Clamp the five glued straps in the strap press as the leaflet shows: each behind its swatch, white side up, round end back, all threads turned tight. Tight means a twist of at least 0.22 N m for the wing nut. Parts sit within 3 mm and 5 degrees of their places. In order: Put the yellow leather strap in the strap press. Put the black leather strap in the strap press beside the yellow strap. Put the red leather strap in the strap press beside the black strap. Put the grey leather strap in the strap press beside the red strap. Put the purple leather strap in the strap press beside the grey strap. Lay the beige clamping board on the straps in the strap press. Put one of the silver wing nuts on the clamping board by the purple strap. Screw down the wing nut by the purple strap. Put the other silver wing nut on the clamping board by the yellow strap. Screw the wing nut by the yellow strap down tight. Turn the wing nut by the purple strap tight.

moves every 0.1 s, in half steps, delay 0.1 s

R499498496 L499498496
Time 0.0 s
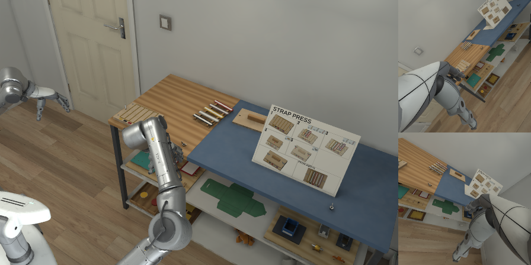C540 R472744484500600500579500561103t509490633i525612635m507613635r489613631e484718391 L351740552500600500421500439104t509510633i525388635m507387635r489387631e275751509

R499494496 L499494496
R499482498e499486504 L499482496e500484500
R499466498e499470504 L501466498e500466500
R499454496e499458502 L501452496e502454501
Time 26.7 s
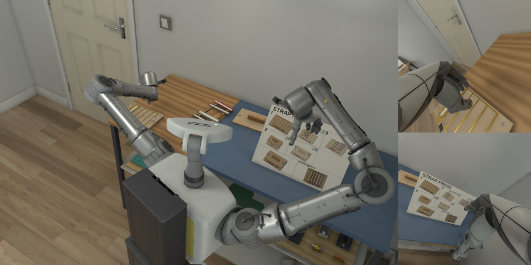C540 R601716496499600499578501563103t509490633i525612635m507613635r489613631e628690411 L445791654506600506545503411030t515472634i525426635m507426635r490456571e403712558

L626496475498562502500
L626498475498564502500
L628498475498564502500
L628498475500562502500
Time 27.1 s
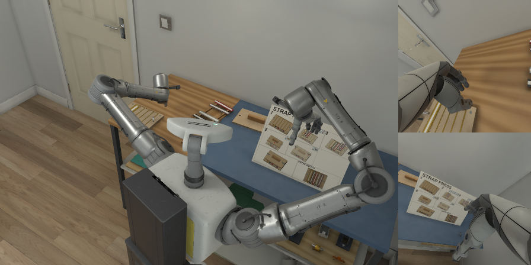C540 R601716496499600499578501563103t509490633i525612635m507613635r489613631e628690411 L471791649505600503501503400030t515472634i525426635m507426635r490456571e406715562

L628500475501564504500
L626506475501564504500
L624512476500562502500
L615526476502558502500
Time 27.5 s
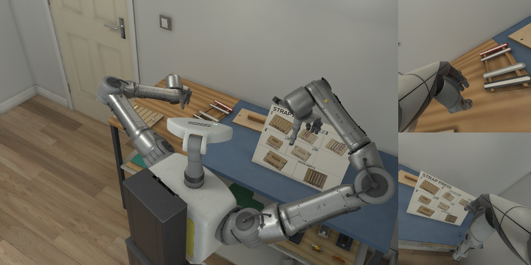C540 R601716496499600499578501563103t509490633i525612635m507613635r489613631e628690411 L497793644502600501457502410030t515472634i525426635m507426635r490456571e413722571

L606536478502552502500
L572546485502536500500
L541548491500520500500
L515534495
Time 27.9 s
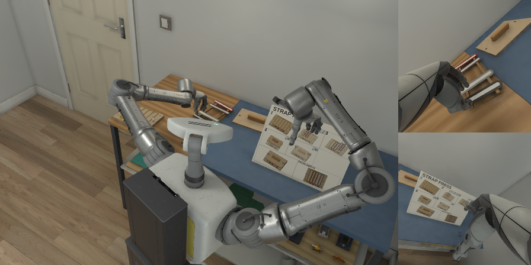C540 R601716496499600499578501563103t509490633i525612635m507613635r489613631e627690411 L514802641501600502434502425030t515472634i525426635m507426635r490456571e421730578

hold
L499498496502500498500
hold
hold
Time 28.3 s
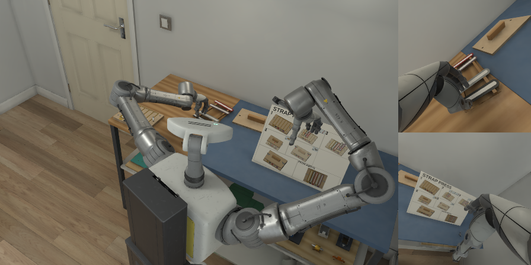C540 R601716496499600500578501563103t509490633i525612635m507613635r489613631e627690411 L514803641502600502433503426030t515472634i525426635m507426635r490456571e421731578

L500514498
L499530496
L499536496
L500528498e512508508
